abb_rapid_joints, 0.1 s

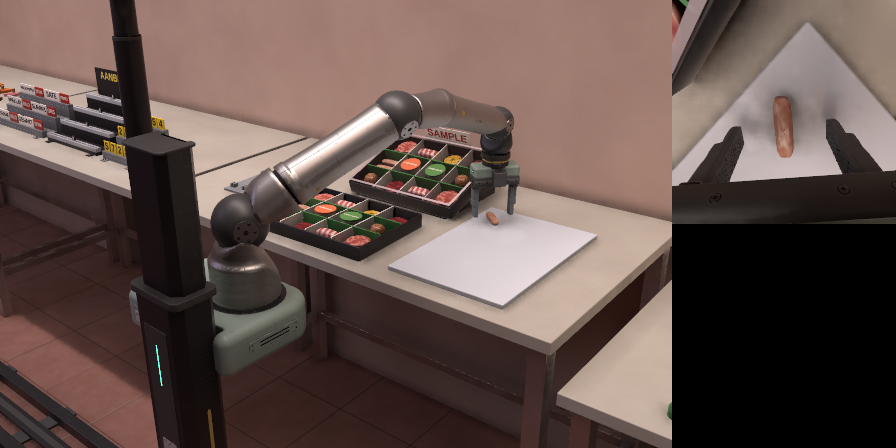R joints 28 58 31 58 -28 71 -51, 697 -165 42, 0 0 -100, 78 -63 0, 79. Torso joints 488. Base. Camera -831 -1109 762, 66 64 -39, 69 -72 -3
MoveAbsJ [28.5,57.7,31.5,58.3,-28.2,70.7,-51.3], vmax, fine, tool0;
g_MoveTo 78.6;
Set_torso [487.6];
Set_base [0.0,0.0,0.0];

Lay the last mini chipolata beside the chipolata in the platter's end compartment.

MoveAbsJ [28.4,57.8,31.2,58.8,-28.1,70.0,-50.3], vmax, fine, tool0;
g_MoveTo 38.6;
